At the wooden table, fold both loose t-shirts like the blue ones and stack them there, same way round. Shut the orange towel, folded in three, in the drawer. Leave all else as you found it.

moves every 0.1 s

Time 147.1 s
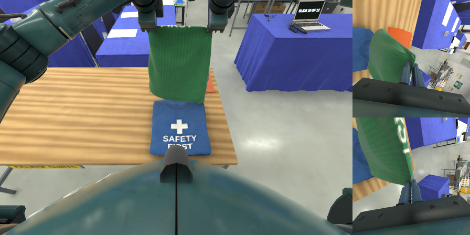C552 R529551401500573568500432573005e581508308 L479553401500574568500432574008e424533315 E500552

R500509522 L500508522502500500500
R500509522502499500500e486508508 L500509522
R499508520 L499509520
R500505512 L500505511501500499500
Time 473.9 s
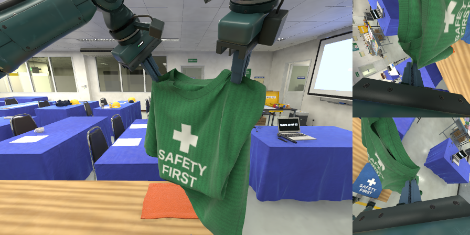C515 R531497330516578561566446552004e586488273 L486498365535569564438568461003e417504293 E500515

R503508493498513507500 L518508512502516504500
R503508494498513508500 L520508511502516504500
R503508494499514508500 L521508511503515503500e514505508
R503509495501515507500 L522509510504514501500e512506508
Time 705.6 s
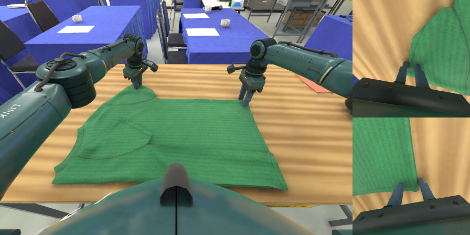C548 R571602371500600493500507600041e598542304 L452605399484597519454510412020e443543316 E500548

L499503499500500500495
L499503498
L499503498500500500495
L498503498
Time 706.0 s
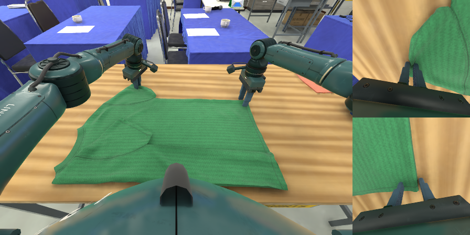C548 R571602371500600493500507600041e598542304 L451605399484597519454510412009e440542316 E500548

L498503499500500500497
L498503498
hold
L498503498
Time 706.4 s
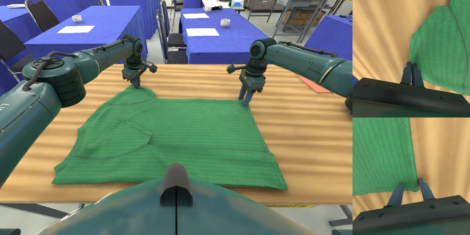C548 R571602371500600493500507600041e598542304 L451605398484597520454510412004e438542316 E500548

L498503497
L498504498
hold
hold
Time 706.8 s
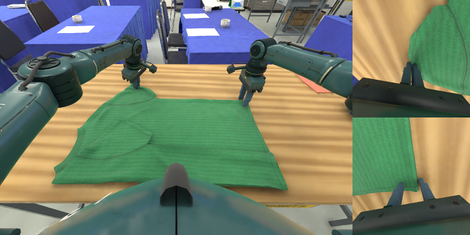C548 R571602371500600493500507600041e598541304 L450605398484597520454510412004e436542316 E500548

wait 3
R500502501
R500503501
R499503500
R499503500
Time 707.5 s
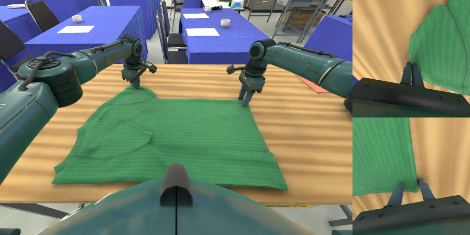C548 R571603371500600493500507600041e598542304 L450605398484597520454510412004e436542316 E500548

R500503500
R500502499500500500494
R500501498
R500501498500500500490
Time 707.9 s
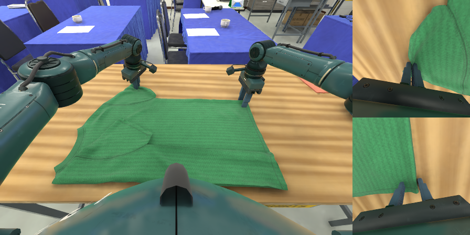C548 R571604370500600493500507600035e598542304 L450605398484597520454510412004e436542316 E500548

R500502498
R500502498500500500494
R500503497
R500503497499500500494
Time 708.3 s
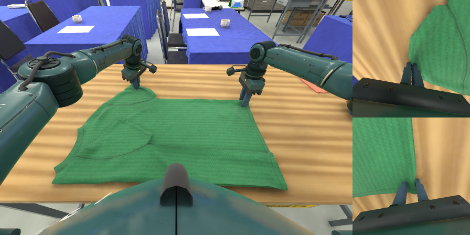C548 R571604370500600494500506600024e599542303 L450605398484597520454510412004e436542316 E500548

R500503497
R500503497499500500493
R500503496
R500503497500500500497
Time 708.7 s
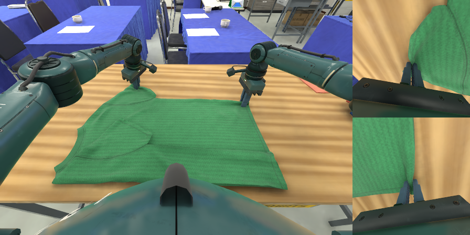C548 R571604368500600493500507600011e600542303 L450605398484597520454510412004e436542316 E500548

hold
R500503498
R500503497499500500495
hold
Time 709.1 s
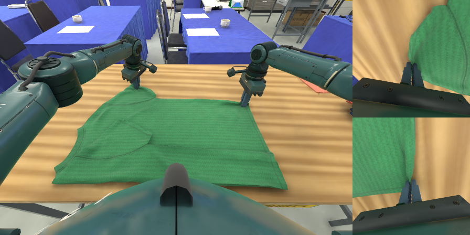C548 R570604367500600493500507600004e601542302 L450605398484597520454510412004e436542316 E500548

hold
hold
R501504499
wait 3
R501500499501500500500 L499494499500498500500
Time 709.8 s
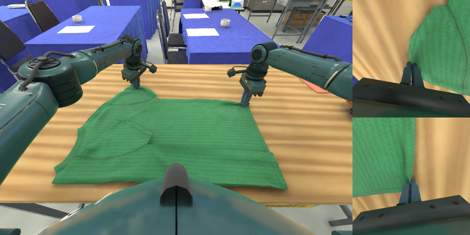C548 R571604367500600493500507600003e601542302 L451605398484597520454510412004e436542316 E500548

R501495499502500500500 L499485498501496499500
R500491499503500500500 L500479497502496499500
R500490499504500500500 L500478495502496499500
R500491499504500500500 L500479495502496498500
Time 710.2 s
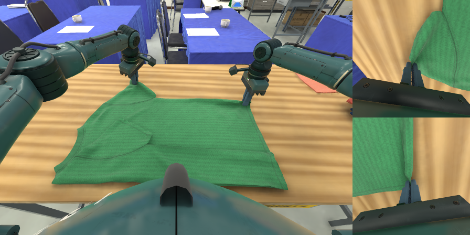C548 R571600366500600498500502600003e604541300 L450596396485596522460514410004e430537315 E500548

R500491498503499500500 L500480494501496498500
R500491498503499499500 L500482493501496499500
R501492498503500500500 L500482493502496499500
R500493497503500500500 L500483493502496499500
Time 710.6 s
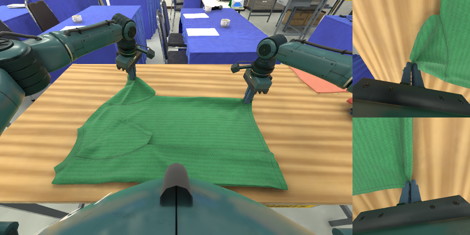C548 R571596365500600503500497600003e607540298 L450588393485596523466517408004e424533314 E500548

R500494497503500500500 L500484492502496499500
R500494497503500500500 L500485490501496498500
R500494496503500500500 L499485489502496498500e485487494
R500494495503500500500 L500485487502497499500e485489494
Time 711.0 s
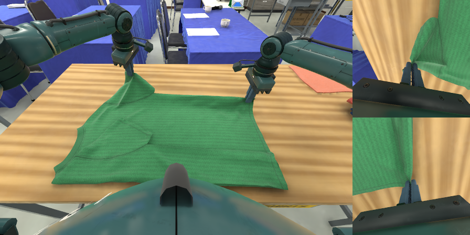C548 R571594364500600507500493600003e610539295 L450582389486596525471521407004e418528312 E500548

R500494495503500500500 L500486485502497499500e484491493
R500494495503500500500 L500487484502496498500
R500495495502500500500 L500487483502496498500
R500495494503500500500 L500488483502496499500
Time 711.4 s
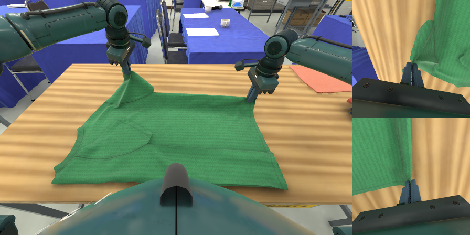C548 R571591361500599511500489599003e613538293 L451575382487595529477525406004e410525308 E500548

R500496494503500500500 L500489483502496499500
R500497494503500500500 L500491483502497498500
R500497494503500500500 L499492483502497498500
R500497494503500500500 L499493482502496499500
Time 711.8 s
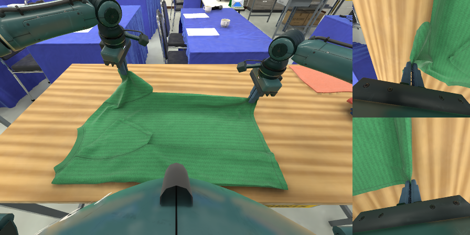C548 R571590359500599516500484599003e616537289 L451571375488594531482529406004e404523304 E500548

R500497494502500500500 L500493482501496499500
R500497494502500500500 L500494482501497498500
R500498494503500500500 L500495482502497498500
R500498493503500500500 L500495481502497499500
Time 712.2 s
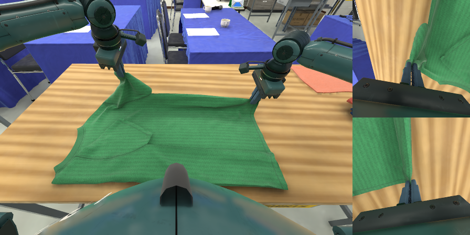C548 R571588356500598520500480598003e618537287 L451568366489593534489532406004e399522301 E500548

R500498493503500500500 L500495481502497499500
R500498493503500500500 L500496481502496498500e490495491
R500498493503500500500 L500496480501496498500
R500499493 L500497479501497499500
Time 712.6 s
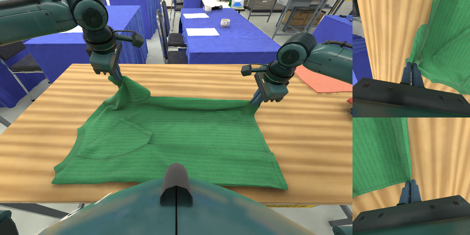C548 R571587353500597524500476597003e620537283 L451566357489593536494535407004e394520297 E500548

R500499494502500500500 L500498481502497499500
R500500496 L499500488
L500500496
hold
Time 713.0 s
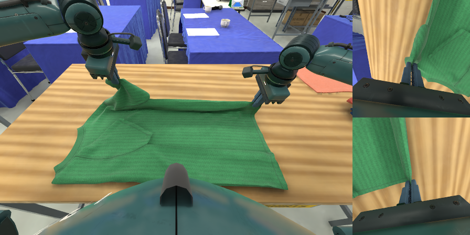C548 R571587351500597525500475597003e622537281 L451566353489592537497537407004e391520295 E500548

R500500500
hold
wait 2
R500500501 L500500501 B499500500
R500500503 L500500503 B497500500
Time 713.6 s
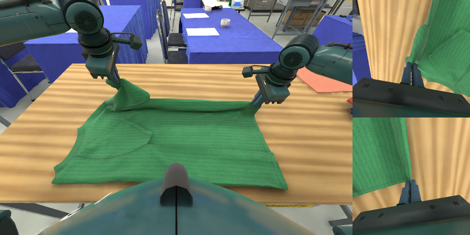C548 R571587352500597525500475597003e622537282 L451566353489592537497537407004e392520295 E500548

R500500505 L500500505 B495500500
R500500507501500500500 L500500507 B493500500
R500500509e497497505 L500500508 B492500500
R500500510 L500500510 B490500500
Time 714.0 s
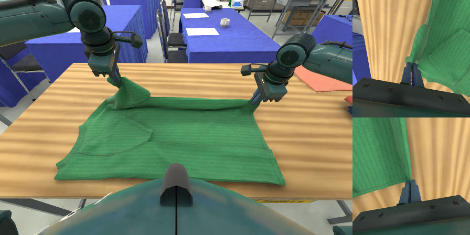C548 R571588355500597526500474597003e620537284 L451566357489592537497537407004e393521297 E500548

R500500511 L500500512 B489500500
R500500512 L500500512 B487500500
R500499514 L500499513 B486500500
R500500515 L500499515 B485500500
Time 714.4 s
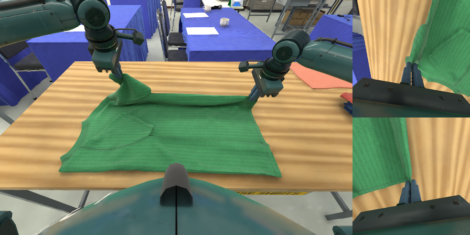C548 R571588361500597526500474597003e618537287 L451566363489592537497536407004e395521299 E500548

R500500516 L501500516 B485500500
R501500516 L500500516 B484500500
R500500516 L500500516 B484500500
R500500515 L500499515 B484500500
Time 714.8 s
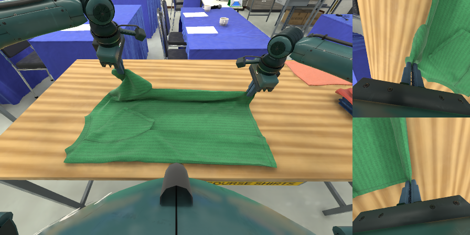C548 R571588368500597526500474597003e614537292 L451566370489592537497536407004e398521302 E500548

R500500515 L500500515 B485500500
R500500515 L500500515501500499500 B486500500
R500500514 L500500514 B486500500
R500500513 L500500513 B487500500
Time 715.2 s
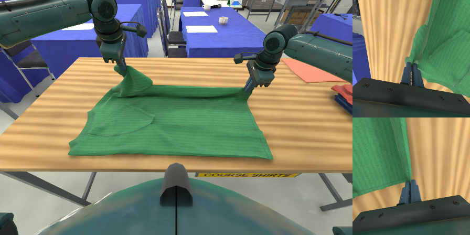C548 R571588374500597526500474597003e610538295 L451567376489592537497537407004e402522304 E500548

R501500511 L500499511 B489500500
R500500510 L501500510 B490500500
R500500508 L501500508e506498503 B492500500
R500500506e496496504 L500499506e505496502 B494500500
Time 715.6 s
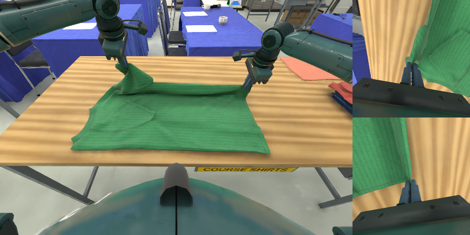C548 R571588378500597526500474597003e608538297 L451566379489592537497537407004e404522305 E500548

R500500505 L500499505 B495500500
hold
L500500500
hold
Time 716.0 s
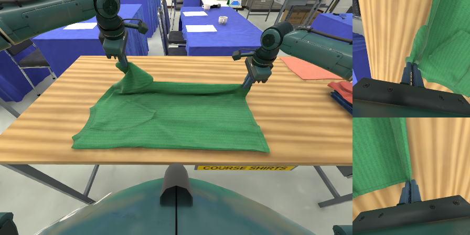C548 R571587379500597526500474597003e607537298 L451566381489592537497537407004e405521305 E500548

hold
hold
hold
hold
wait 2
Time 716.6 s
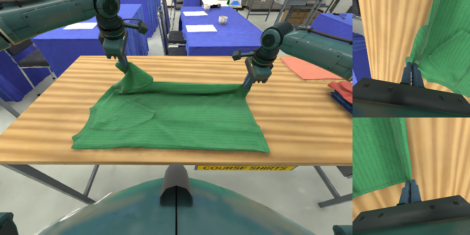C548 R571587379500597526500474597003e607537298 L451566381489592537497537407004e405521305 E500548

R500500498501500500500 L500500493501499499500
R500500495502500500500 L500501485502498499500
R500500494503500500500 L500500482502497499500
R500500494 L500501483501497498500
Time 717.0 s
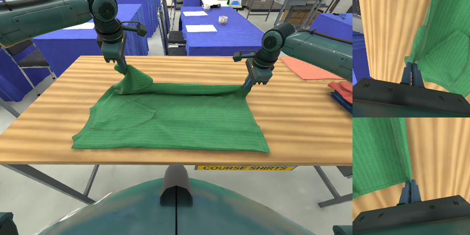C548 R571587377500596529500471596003e609537296 L451566376489591539500539408004e401521303 E500548

R501500494502500500500 L500502483501497498500
R500500494503500500500 L500503483501497498500
R500500494 L500503484502497499500
R500501495502500501500 L500503484502497499500
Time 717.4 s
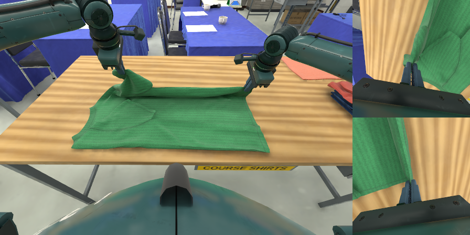C548 R571587375500595531500469595003e612537294 L451567369491591541504541409004e396522300 E500548

R500501495503500501500 L500503484501498498500
R500500495 L500503485501498498500
R500500495502500500500 L500504485502497499500
R500501495502500500500 L500505485502497499500
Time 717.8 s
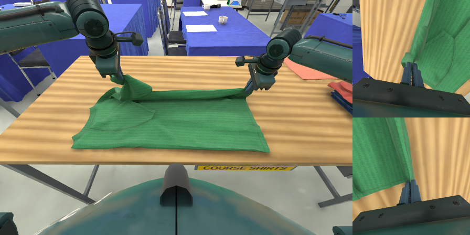C548 R571588373500594534500466594003e614538291 L451568362491590543509544410004e392523297 E500548

R501501495503500500500 L500505485501497498500e492500493
R500501495503500500500 L499505486501497498500e494499494
R500502495502500500500 L500506486501497498500
R500503495502500500500 L500507485502497498500
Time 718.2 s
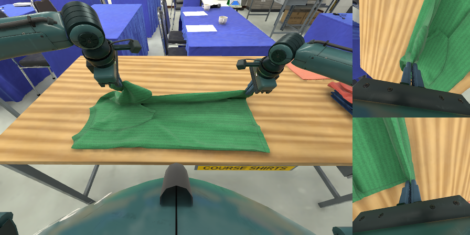C548 R571588370500592538500462592003e616538288 L451571355492589545515546412004e389524294 E500548

R499504495503500500500 L500509485502497498500
R500504495503500500500 L500510486501497498500
R501504495503500500500 L500510487501497498500
R500504495 L500511486502497498500
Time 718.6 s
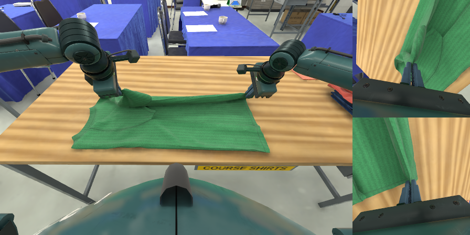C548 R571590368500591542500458591003e619539286 L451575349492588547520547414004e386526291 E500548

R500504495502500500500 L499512487502497498500
R500505496503500500500 L499512489502498498500
R500505497503500500500 L500512490502498499500
R500504497503500500500 L500512491502497499500
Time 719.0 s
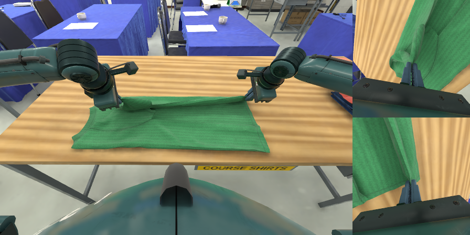C548 R571592366500589545500455589003e620540283 L451580343493587550525550417004e384529289 E500548

R500504497503500500500 L500513492501497498500
R500505497503500500500 L500513492501497497500
R500506498503500500500 L500514493502497497500
R500506497503500500500 L500514494502497498500
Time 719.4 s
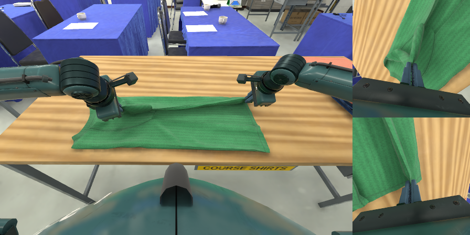C548 R571594365500587549500451587003e621541281 L451586340494586551530551419004e383532288 E500548

R500505498503500500500 L500514494502497498500
R500506498503500500500 L500515494502497498500
R500506498503500500500 L499516495502496497500e498506498
R500506498503500500500 L500517496502497497500
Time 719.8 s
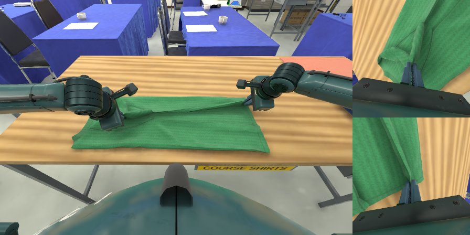C548 R571597364500585553500447585003e623542280 L451593337494584554536552423004e382535287 E500548

R500506499503500500500 L500517497502497498500
R500506499503500500500 L500516497502497498500
R500504500 L500510498
hold
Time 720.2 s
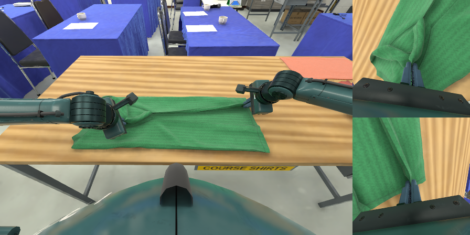C548 R571599363500583556500444583003e623543279 L451599336495583556540553425004e382539287 E500548

R500500500
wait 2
R500500499500500500510 L501500500500500500504
R500499498 L501500499500500500509
R500499498 L501499498
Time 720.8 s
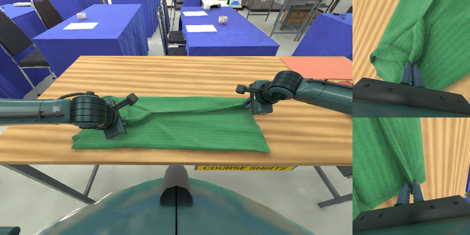C548 R571599363500583556500444583014e623543278 L451599336495583556540553425004e382539287 E500548

R500499498500500500507 L501499497500500500516
R500499498 L501499497
R500499498
L501500499
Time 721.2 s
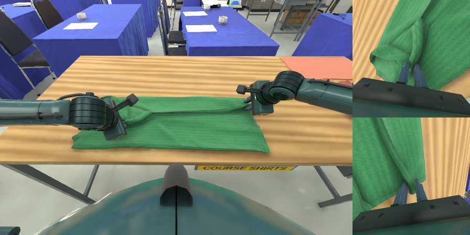C548 R571599362500583556500444583021e624543278 L451599335495583556540553425019e382539287 E500548

hold
L500500500
hold
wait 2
R500499493496500500500 L502498494497499500500
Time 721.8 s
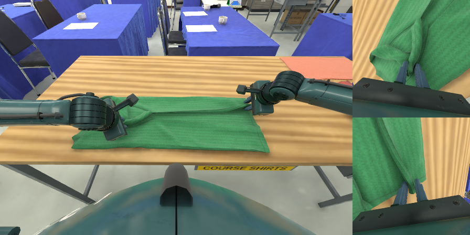C548 R571599362500583555500445583021e624543278 L452599334495583555541552425020e382539287 E500548

R499497487492500500500 L504496487493499500503
R499495486491500500500 L505494486491500500500
R500494487491500499504 L503493489490500500500
R500493489491500499500 L502492491490500499500
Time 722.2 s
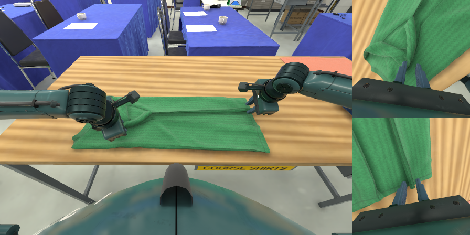C548 R571596356501590544500456590024e624542278 L453596329495590543541541419023e383537289 E500548

R500492490490500500500 L502490492491501498503
R500491491490500500500 L501489493491501498500
R500489491491500500504 L501488494491501498500
R500487492491500500500e498490505 L501487495491501498500
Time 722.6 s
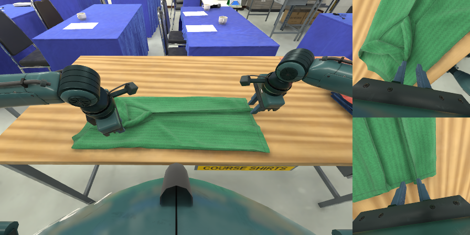C548 R571593352500595532500468595028e623539280 L454592326498595532541530414026e383534288 E500548

R500487494492500500500 L501486497492501498500e500490499
R499492497495500500500 L500491498495500498500
R500498499 L500497499498500499503
R500500500499500500500 L500500500
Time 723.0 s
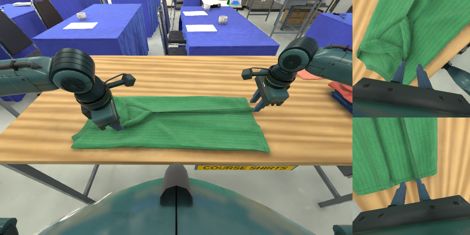C548 R571589350500597525500475597029e622536281 L454587325500597525541522412029e382531288 E500548

hold
R500500500
hold
hold
R505495496499503501503 L488494501497501500500
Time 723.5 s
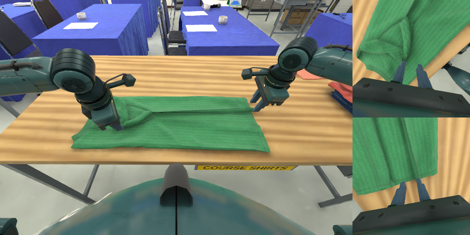C548 R571588350500597524500476597029e622536281 L453587325500597524541522411029e382531288 E500548

R508490493497506501505 L477488502494502500500
R509487491496507501500 L473486502494502500500
R509487491496507501500 L473487502494502500500
R510487491496507501500 L473486503493502500500
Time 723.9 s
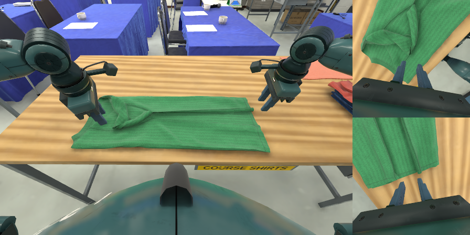C548 R575583346501598518511482598034e623535279 L441581327501599515538513409029e377530280 E500548

R509487491496507501504 L472486503493502501500
R509487492496507501500 L473487502494502501500
R510487492496506501503 L473486502494502500500
R510488491495507501500 L473486503493502500500e496496492
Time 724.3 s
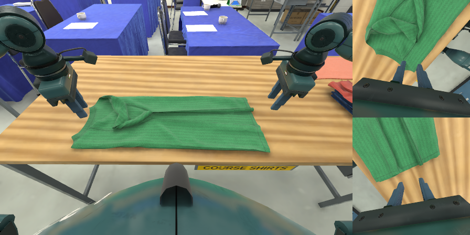C548 R579577342500599512521488597040e625533277 L429575328501600505535504407029e374530275 E500548

R508489492496507501500 L475487503494502501500e497495494
R505493496 L485493501497501501500e499496497
R502498498499501500500 L495498500
hold
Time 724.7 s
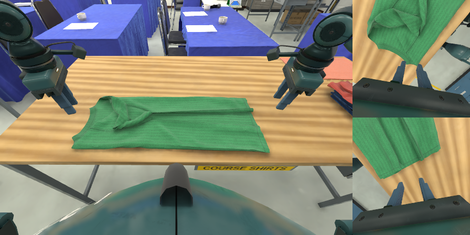C548 R581575341500600509526491596040e625533275 L424573328500600500534500406029e373529273 E500548

hold
hold
hold
R493502510498505500505 L509503508499501502503
R487503520496510499510 L517507516498502504505
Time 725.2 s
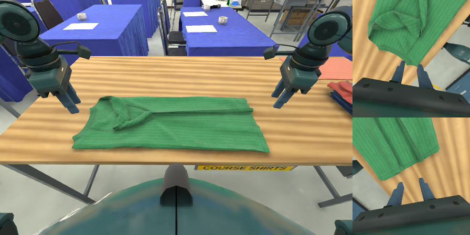C548 R579576344501600507531493595046e624533278 L426574331498600500533500406034e374528276 E500548

R485505524495512499500 L520509520498502504500
R485505521495512499506 L520508518499502504500
R485505520496512499500 L519508516499502504500
R486506520496512499505 L518509516499502504504
